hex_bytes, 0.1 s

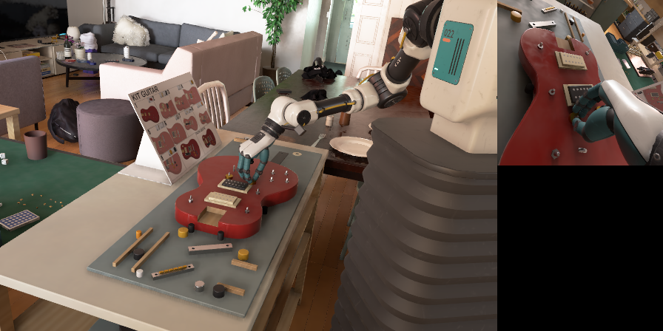R 58 534 1148, 0 100 0, -86 1 -52, 7, tips 14 38 122, 23 60 125, 6 59 125, -10 42 60, -22 40 55. Base. Camera 604, 3 40 92, 100 -9 0

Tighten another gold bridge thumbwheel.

80B8047FF7F580FA0DF37800800800800800800800800800800800800800800800800800800
